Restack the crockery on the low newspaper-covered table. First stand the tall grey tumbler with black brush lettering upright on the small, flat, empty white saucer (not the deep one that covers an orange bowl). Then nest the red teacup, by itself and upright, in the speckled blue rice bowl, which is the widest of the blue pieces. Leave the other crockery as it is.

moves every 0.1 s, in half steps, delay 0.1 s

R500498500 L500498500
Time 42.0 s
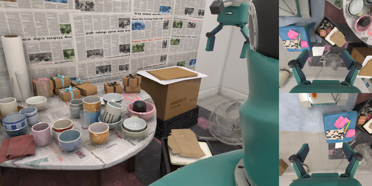C522 R641535312500600500440500580096e633435254 L564525390500600500440500580096e531429338

L492502502499504502500
L479508505498512508500
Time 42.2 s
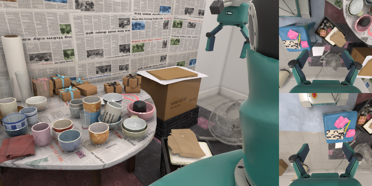C522 R641535312500600500440500580096e633435254 L563525391500600500441500581096e531429339

L460518510497524514500
L444528515494536519500
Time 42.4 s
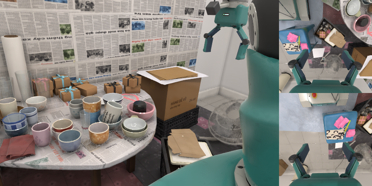C522 R641535312500600500440500580096e633435254 L561527391496600499445499584096e532429339

L429536518493544526500
L421542521493548530500
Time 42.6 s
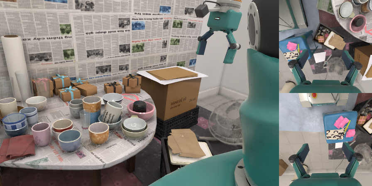C522 R641535312500600500440500580096e633435254 L554530393488599498459497591096e532431342

L417542523493552530500
L417542523493552530500
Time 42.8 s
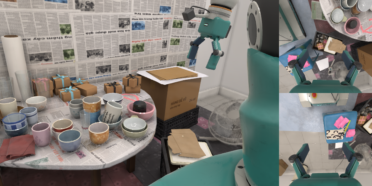C522 R641535312500600500440500580096e633435254 L545535395477597498476497597096e532433345

L417542523492552532500
L417544523492554532500
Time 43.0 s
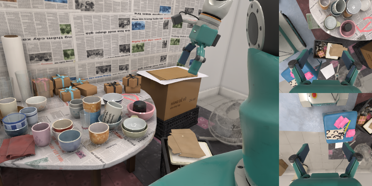C522 R641535312500600500440500580096e633435254 L536540398466594500496498600096e532436349

L416544525492554532500
L416542525493552530500
